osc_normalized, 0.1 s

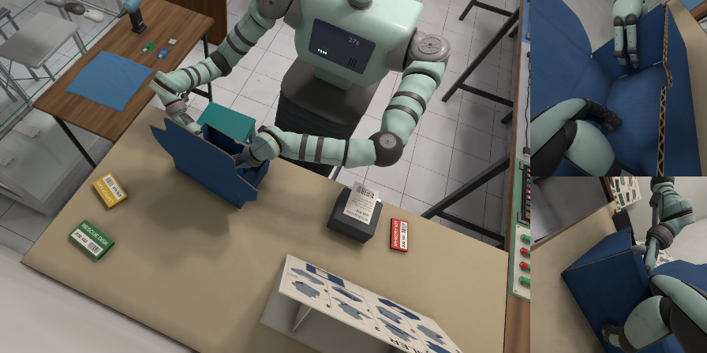R 513 -268 26, 44 20 -87, 10 96 27, 15, tips 14 29 103, 18 55 106, 3 57 105. L 520 -119 15, -1 -3 -100, -65 76 -2, 66, tips 13 0 105, 18 -78 105, 3 -79 106. Base. Camera 929 127 905, -45 -15 -88, -47 88 9

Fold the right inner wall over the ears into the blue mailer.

[0.000, 0.000, 0.000, 0.000, 0.000, 0.000, 0.99, 0.000, 0.000, 0.000, 0.000, 0.000, 0.000, 0.000, 0.000, 0.000, 0.000, 0.000, 0.000, 0.000, 0.000, 0.000, -0.70, 0.000, 0.000, 0.000, 0.000, 0.000, 0.000, 0.000, 0.000, 0.000, 0.000, 0.000, 0.000]
